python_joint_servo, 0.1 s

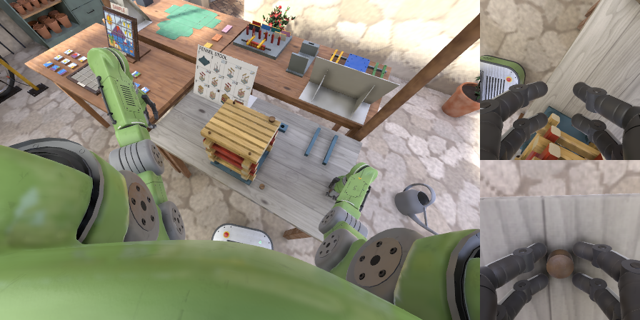R joints 31 9 17 50 153 91 -39, 445 -415 16, 0 0 -100, -94 33 0, 25, tips 18 -20 147, 18 21 146, -18 20 146, -18 -21 146. L joints 35 1 82 27 125 142 -78, 471 471 340, 0 0 -100, 98 22 0, 24, tips 19 20 147, 18 -20 147, -18 -20 146, -18 21 147. Torso joints 828. Base. Camera 95 13 914, 43 9 -90, 20 -98 0
right.servo_j([0.543, 0.165, 0.296, 0.876, 2.675, 1.593, -0.681])
right.gripper.move(0.025)
right.move_thumb(0.018, -0.020, 0.147)
right.move_index(0.018, 0.021, 0.146)
right.move_middle(-0.018, 0.020, 0.146)
right.move_ring(-0.018, -0.021, 0.146)
left.servo_j([0.613, 0.025, 1.427, 0.468, 2.176, 2.476, -1.355])
left.gripper.move(0.024)
left.move_thumb(0.019, 0.020, 0.147)
left.move_index(0.018, -0.020, 0.147)
left.move_middle(-0.018, -0.020, 0.146)
left.move_ring(-0.018, 0.021, 0.147)
torso.move(0.828)
base.move(0.000, 0.000, 0.000)

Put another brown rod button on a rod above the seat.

right.servo_j([0.542, 0.168, 0.293, 0.873, 2.677, 1.588, -0.678])
right.gripper.move(0.022)
right.move_thumb(0.018, -0.017, 0.147)
right.move_index(0.018, 0.019, 0.146)
right.move_middle(-0.018, 0.018, 0.146)
right.move_ring(-0.018, -0.019, 0.146)
left.servo_j([0.612, 0.026, 1.426, 0.467, 2.176, 2.476, -1.354])
left.gripper.move(0.025)
left.move_index(0.018, -0.021, 0.147)
left.move_middle(-0.018, -0.021, 0.147)
